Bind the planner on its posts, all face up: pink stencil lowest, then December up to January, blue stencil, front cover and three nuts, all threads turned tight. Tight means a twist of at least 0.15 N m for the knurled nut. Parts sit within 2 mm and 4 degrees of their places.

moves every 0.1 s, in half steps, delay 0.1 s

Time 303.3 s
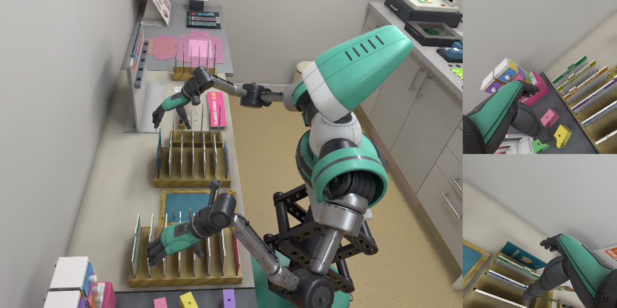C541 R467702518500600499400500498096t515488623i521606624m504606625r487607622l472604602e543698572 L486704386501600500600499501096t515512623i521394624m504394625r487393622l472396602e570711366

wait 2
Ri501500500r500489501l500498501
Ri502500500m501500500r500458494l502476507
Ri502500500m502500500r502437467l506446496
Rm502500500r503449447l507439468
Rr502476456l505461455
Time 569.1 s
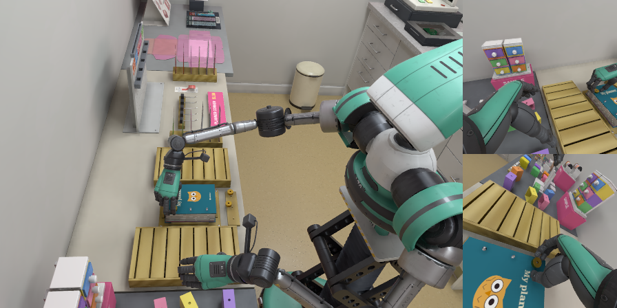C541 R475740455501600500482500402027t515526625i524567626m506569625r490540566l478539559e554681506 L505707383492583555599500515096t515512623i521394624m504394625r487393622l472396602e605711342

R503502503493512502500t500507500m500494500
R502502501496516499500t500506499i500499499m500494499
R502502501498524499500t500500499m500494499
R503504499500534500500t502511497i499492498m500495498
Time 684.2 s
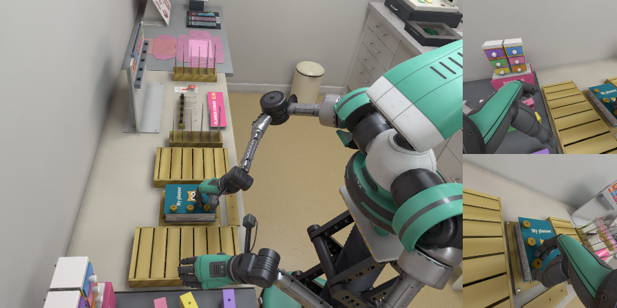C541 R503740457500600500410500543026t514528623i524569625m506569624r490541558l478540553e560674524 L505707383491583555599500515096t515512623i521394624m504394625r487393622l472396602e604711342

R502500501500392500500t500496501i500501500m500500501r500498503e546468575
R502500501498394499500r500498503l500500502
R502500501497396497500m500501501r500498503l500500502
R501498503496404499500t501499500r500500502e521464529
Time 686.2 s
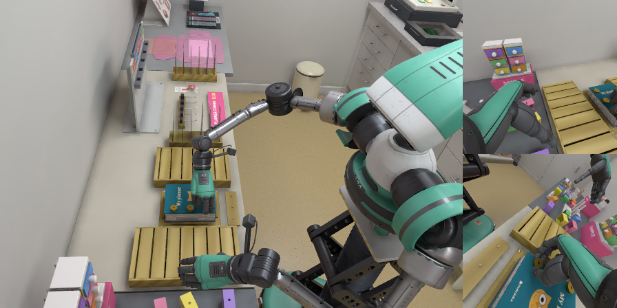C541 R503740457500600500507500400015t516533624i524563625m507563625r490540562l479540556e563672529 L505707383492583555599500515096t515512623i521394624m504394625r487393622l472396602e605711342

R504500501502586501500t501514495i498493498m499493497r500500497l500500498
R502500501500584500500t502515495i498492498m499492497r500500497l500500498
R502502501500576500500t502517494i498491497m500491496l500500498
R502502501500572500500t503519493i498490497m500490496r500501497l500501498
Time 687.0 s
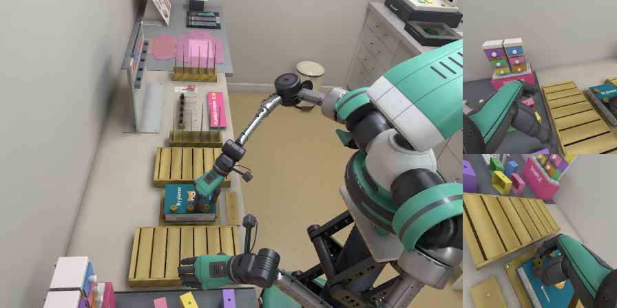C541 R503740457501600500416500446015t515533623i524563625m506564625r490541557l478541552e571668539 L505707383492583555599500515096t515512623i521394624m504394625r487393622l472396602e605711342

R501500498502600501500
R500500500502606501500r500502499e459530446
R498500499502610501500
R498500499502610501500
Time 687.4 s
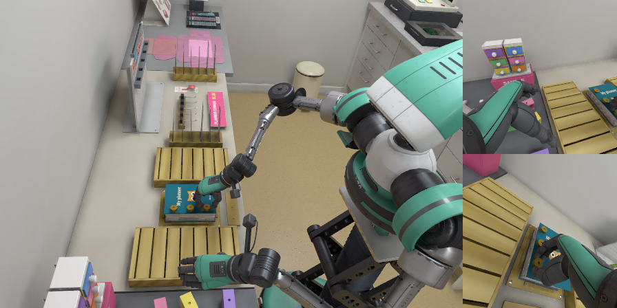C541 R503740456500600499404500528015t515533623i523563625m506563625r490543556l478542551e563676528 L505707383492583555599500515096t515512623i521394624m504394625r487393622l472396602e604712342

R498500499503610499500t501513496i499493498m500494498e458532409
R500498500503610499500t500503499i500499500m500499500r500499500
R501498498503594499500t501500500i500501500m500501500
Rt501500500i500502500m500502500
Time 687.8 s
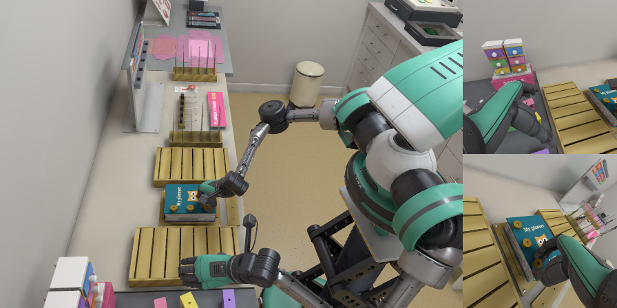C541 R503740456499600499451500587018t515531624i524564625m506564625r490542556l478542551e556683510 L505707383491583555599500515096t515512623i521394624m504394625r487393622l472396602e604711342

R502498501501490498500t501499500i500503500m500502500
R503498503501440498500t500498500i500503500m500502500e511478549
R503498503500408500500t500494500i500505500m500505500r500499502l500499501
R501500503500396500500t499493500m500504500r500499504l500500503
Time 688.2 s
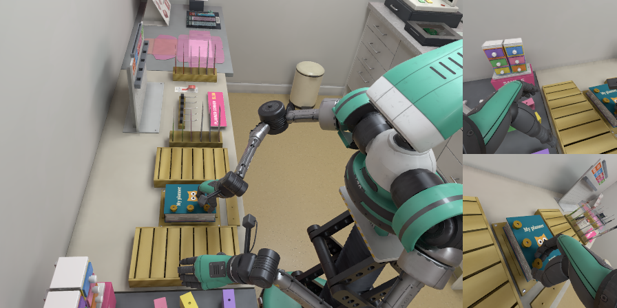C541 R503740456500600500425500566024t516529624i524568625m506567625r490542556l478541551e558680518 L505707383491583555599500515096t515512623i521394624m504394625r487393622l472396602e604711342

R502500501499394497500l501498505e538464585
R502500501499394497500t500498500r500499506l500499503
R501500503498394499500l501498504
R501498503498394499500r500500504e541464556
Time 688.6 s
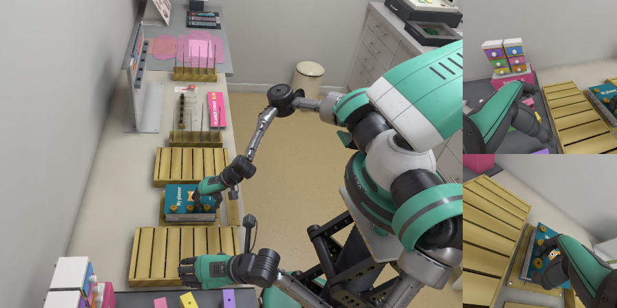C541 R503740457501600501400501492032t515524624i524570625m506570625r491540563l478540556e567673534 L505707383492583555599500515096t515512623i521394624m504394625r487393622l472396602e604712342

R501498503498400499500r500500502l501499503
R499498502498412499500r500500502e512468519
R499500502498424499500
R497498501496428500500t500501500i500498500m500499500
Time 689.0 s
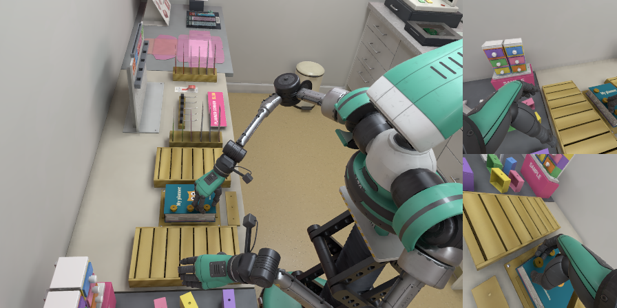C541 R504740457501600501427501432031t515524624i524570625m506570625r491540565l479539559e570667539 L505707383491583555599500515096t515512623i521394624m504394625r487393622l472396602e605711342

R497498501496430499500t500505499i500497499m500497499
R496496500498430499500t500501500i500499500m500499500
R496498499500426500500t500504500i500498500m500498500
R498500499498412499500t501510498i499495499m500495498r499500498l500501498
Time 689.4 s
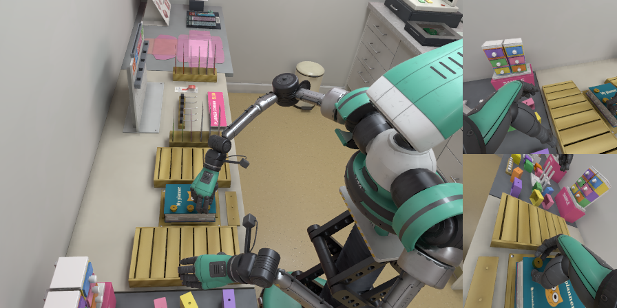C541 R503740458501600501472501404027t515526624i524568625m506568625r491540566l479539559e567668535 L505707383491583555599500515096t515512623i521394624m504394625r487393622l472396602e604711342

R498500499497410501500t500502500i500496500m500496500r499500500l500500501
Rt500501501i500497501m500497501l500500501
R503500499500502500500t499499500i500501500m500501500r500500501
R504500501500550500500t500510497i499497498m500497498r500501498l500501498
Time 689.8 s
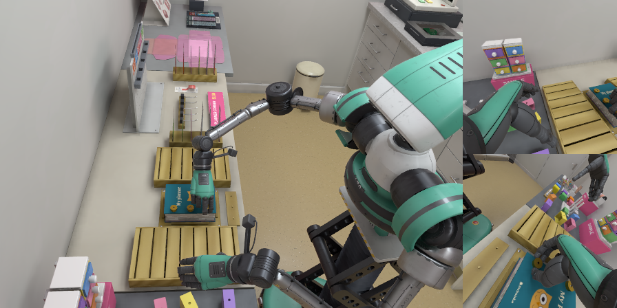C541 R503740457500600500507500400020t515530624i524565626m506564625r490540566l479539560e563671530 L505707383492583555599500515096t515512623i521394624m504394625r487393622l472396602e604711342

R503500503502580501500t501514495i499494497m500495497r500500497l501500497
R502498501500582500500t502516496i499491498m500492498l501501497
R503498499500572500500t502515496i499490498m500491497r500500497l501501498
R501498498499568502500t502517495i499489498m500490497r500500497l501500498
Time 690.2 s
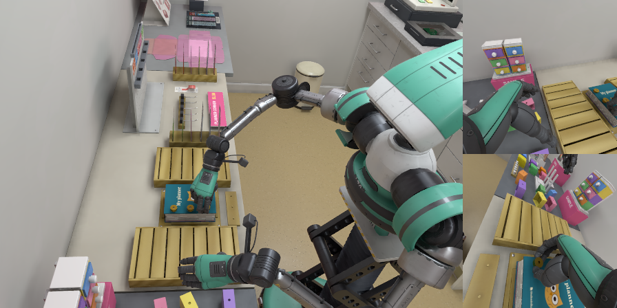C541 R503740458501600500458501409016t515534623i524564625m506564624r490540563l479540556e568669536 L505707383491583555599500515096t515512623i521394624m504394625r487393622l472396602e604711342

R503500499499568502500l500500498e508488512
R503500499500568500500t503519494i498490497m500490497r500500497l500500498
R501500498500570500500m499490496l500500498
R501500498502580501500
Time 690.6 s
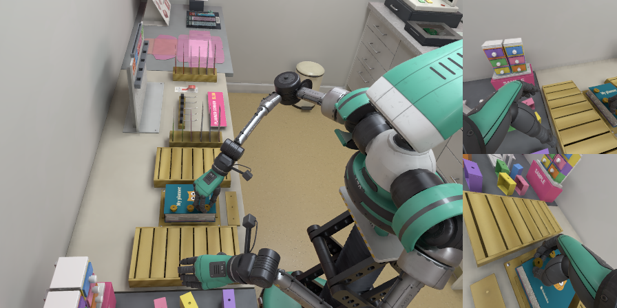C541 R503740457500600500415500447015t515533624i524563625m506563625r490540559l479540554e570668539 L505707383492583555599500515096t515512623i521394624m504394625r487393622l472396602e604712342

R501500498502596501500r500501498l500501498
R501500498502604501500e465528452
R499500497502608501500
R499500497502608501500t502518493r500501499l500501499
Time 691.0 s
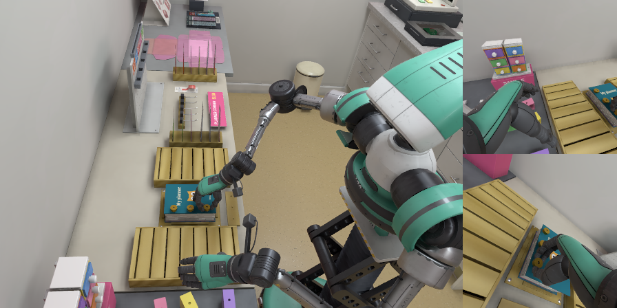C541 R504740457500600499400500508015t515533624i523564625m505563624r490541557l478541552e566672533 L505707383491583555599500515096t515512623i521394624m504394625r487393622l472396602e604711342

R498498499502606501500e457532417
R498498499502606501500
R498498499503606499500t502519493r500501499
R501498498503580499500e479520432
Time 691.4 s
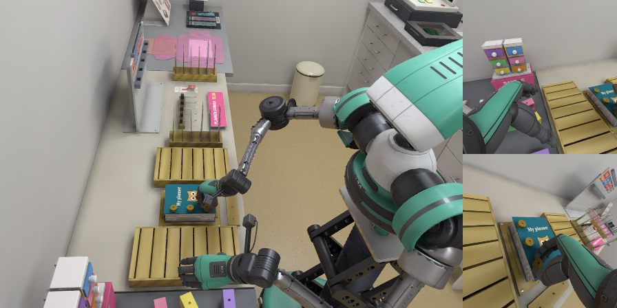C541 R503740456499600499436500577015t515533624i523563625m505562624r490542557l478542551e557679516 L505707383491583555599500515096t515512623i521394624m504394625r487393622l472396602e605711342

R503498499503538499500
hold
hold
hold
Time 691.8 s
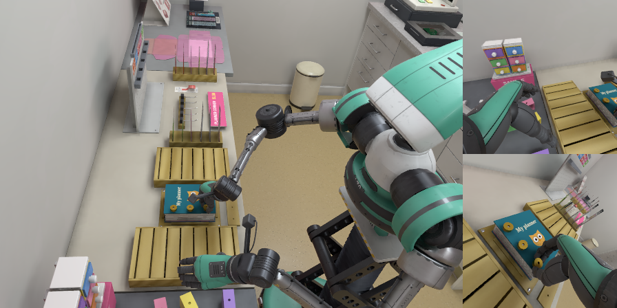C541 R503740456499600500459500591015t515533624i523563625m505563624r490542556l478542551e554682507 L505707383492583555599500515096t515512623i521394624m504394625r487393622l472396602e604711342

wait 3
R504496501
hold
hold
Rt501518494m500492497
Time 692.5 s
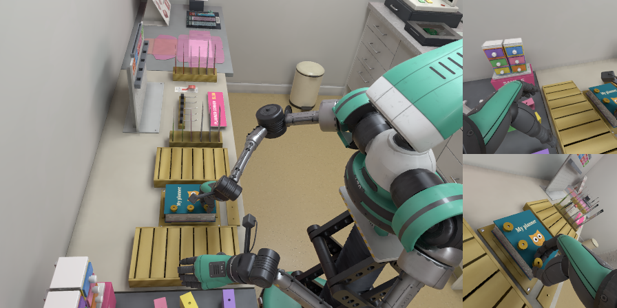C541 R504740456500600500459500591015t515533624i523563625m505563624r490542556l478542551e554682508 L505707383492583555599500515096t515512623i521394624m504394625r487393622l472396602e604711342

R502496501500496500500t501509498i499495499m500496499
R502498501500490500500t500499500i500501500m500500499
R502498501500486500500m500501500
R502498501500478500500t500499500i500501500m500502500
R502498501500446500500t500498500i500502500m500502500
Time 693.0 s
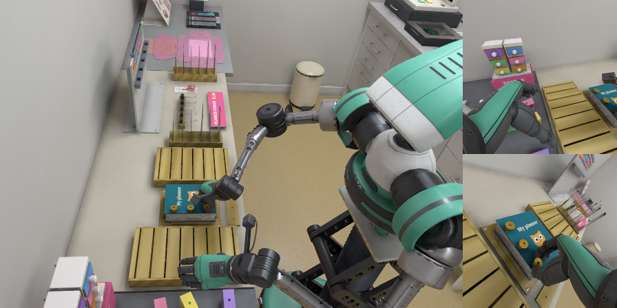C541 R504740456500600500451500587019t516531624i523565625m505564625r490542556l478542551e555681510 L505707383492583555599500515096t515512623i521394624m504394625r487393622l472396602e604711342

R500498500498412499500t500497500i500503500m500503500
R501498503498394499500t499493500i500505500m500505500r500498503l500500502e535464588
R503498503498390499500i500503500m501504500r500498506l500499504
R503500503498392499500r500498506l501498506
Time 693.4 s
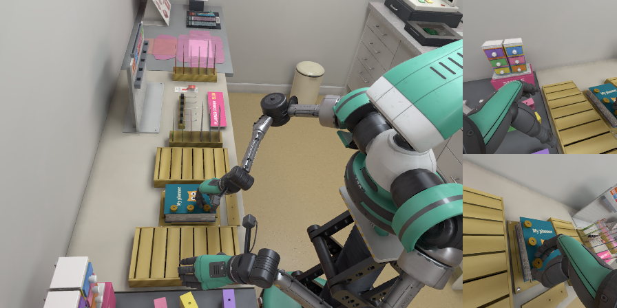C541 R504740456500600500408500539028t515526624i523569625m505568625r490541558l478542552e562675527 L505707383492583555599500515096t515512623i521394624m504394625r487393622l472396602e604711342

R499500502498394499500r500500503l500499504e544466566
R499498502498398499500r500500502
R500500500498404499500i500499500r500500504l501499503e522464532
R499500502498416499500t500503500i500498500e507462515
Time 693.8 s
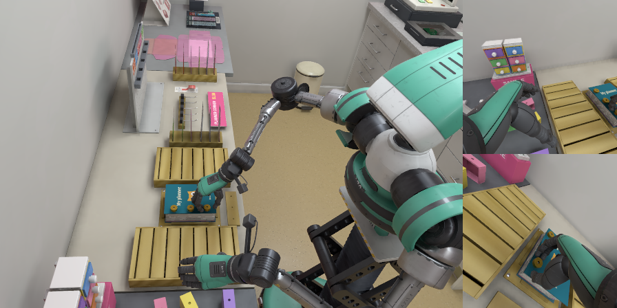C541 R504740457501600501407501462031t515524624i523570625m506570625r490540563l478540557e569668538 L505707383492583555599500515096t515512623i521394624m504394625r487393622l472396602e604711342

R497496503498428499500t501510498i500495499m500496499r500500501l501499501
R497498501498434499500t500503500i500498500m500499500r500500501l500500501
R497500501498434499500t500498501m500500501
R497500501498432499500t499500501i500497500m500502501
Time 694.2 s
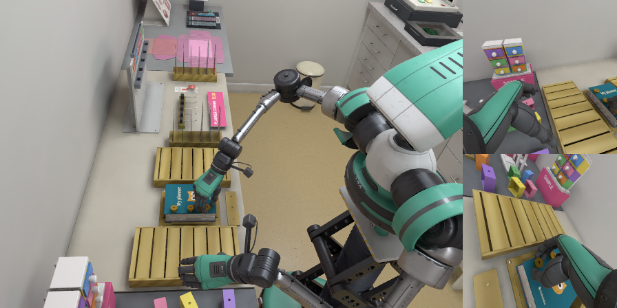C541 R504740457500600501441501419023t515529623i523567625m506568624r490540566l479539559e568664538 L505707383492583555599500515096t515512623i521394624m504394625r487393622l472396602e604711342

R497500501498430499500i500495500
R498498499497440501500t500505500
R500498500497472501500t500504500i500501500
R502500501500510500500t500504500
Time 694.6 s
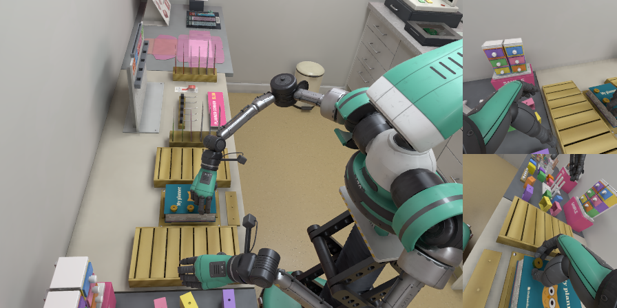C541 R503740457500600500481500402022t515530624i524564626m506570625r490540566l479539560e566667534 L505707383492583555599500515096t515512623i521394624m504394625r487393622l472396602e604711342

R502500501500542500500t500503499i500496499m500498499
R503500499500562500500t501508498i499493499m500495499r500500497l500500498
R503500499500568500500t502512496i499490498m500493498l501500497
R501498498502568501500t502514495i498491497m500494498r500500497
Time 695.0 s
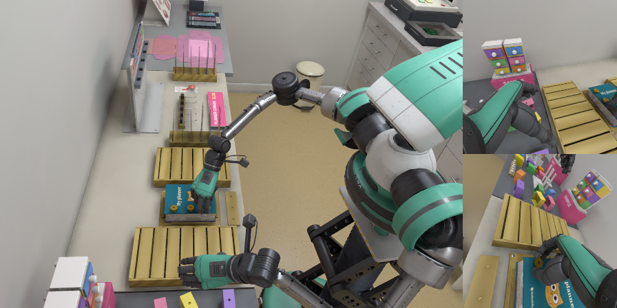C541 R504740457500600500450500413018t514533624i524564626m506567625r490540565l479539559e569664538 L505707383491583555599500515096t515512623i521394624m504394625r487393622l472396602e604711342

R500500500500566500500t503515495i498490497m500494498r500500497l501501497
R500500500500572500500t503517494i498489497m500493498r500500497
R500498500502580501500t503518493i498489496m500493497r500500497l500500498
R498498499501586503500i498488496r500500497l500500498
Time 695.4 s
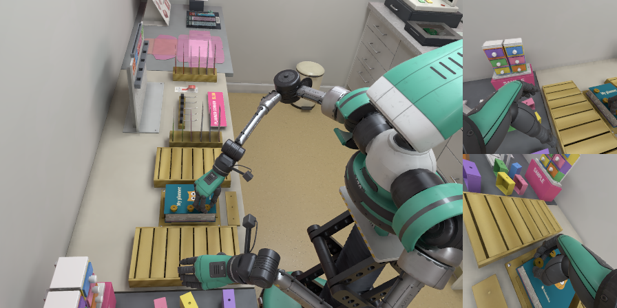C541 R504740457501600500417501444016t515534623i524564626m506566624r491540561l479540556e569665538 L505707383492583555599500515096t515512623i521394624m504394625r487393622l472396602e604711342

R498498499501592503500m500492497l500500498e471522463
R498498499499594502500r500501497l500501498
R498498499502596501500
R499498502502596501500e456524430
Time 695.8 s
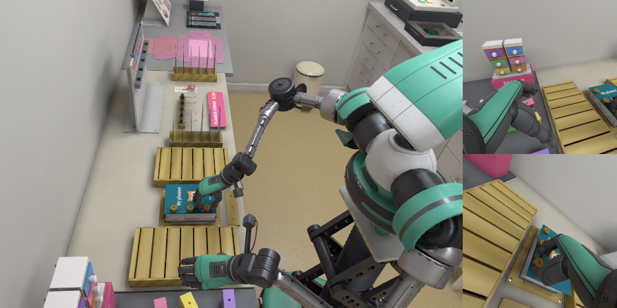C541 R504740456500600499401500516015t515534623i524563625m506565624r491540558l479540553e562672528 L505707383491583555599500515096t515512623i521394624m504394625r487393622l472396602e605711342

R499498502502594501500m499493497r499501499l500501498
R499498502502594501500t501510497i499494498m500496499l500500499
R500496500503594499500t500501500i500499500m501500500r500500501l500500501e473526424
R502496501503572499500t500499500i500501500m501501500r501499501
